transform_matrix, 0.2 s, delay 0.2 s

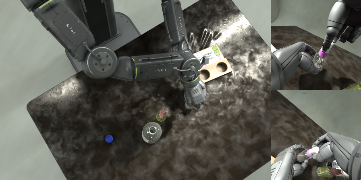R 564 95 116, 1 1 -100, 99 -13 1, 14, tips 12 23 104, 20 50 105, 4 51 105, -8 36 47, -18 35 43. L 558 100 55, 58 -63 -51, -73 -68 2, 31, tips 11 -17 104, 20 -60 106, 6 -61 106, -9 -36 47, -18 -35 43. Base. Camera 662 -230 1287, -20 13 -97, 54 84 0
right matrix: 0.134 0.991 0.011 0.564 0.991 -0.134 0.008 0.095 0.009 0.010 -1.000 0.116; gripper: 0.014; thumb: 0.012 0.023 0.104; index: 0.020 0.050 0.105; middle: 0.004 0.051 0.105; ring: -0.008 0.036 0.047; little: -0.018 0.035 0.043
left matrix: 0.359 -0.730 0.581 0.558 -0.361 -0.683 -0.634 0.100 0.860 0.018 -0.509 0.055; gripper: 0.031; thumb: 0.011 -0.017 0.104; index: 0.020 -0.060 0.106; middle: 0.006 -0.061 0.106; ring: -0.009 -0.036 0.047; little: -0.018 -0.035 0.043
base: 0.000 0.000 0.000

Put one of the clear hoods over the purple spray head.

right matrix: 0.138 0.990 0.008 0.563 0.990 -0.138 0.005 0.095 0.006 0.008 -1.000 0.109; gripper: 0.019; thumb: 0.011 0.021 0.104; index: 0.019 0.053 0.105; middle: 0.004 0.053 0.105; ring: -0.008 0.035 0.047; little: -0.018 0.034 0.044
left matrix: 0.361 -0.726 0.586 0.560 -0.360 -0.688 -0.630 0.100 0.860 0.017 -0.510 0.054; gripper: 0.016; thumb: 0.016 -0.044 0.096; index: 0.018 -0.045 0.102; middle: 0.005 -0.046 0.100
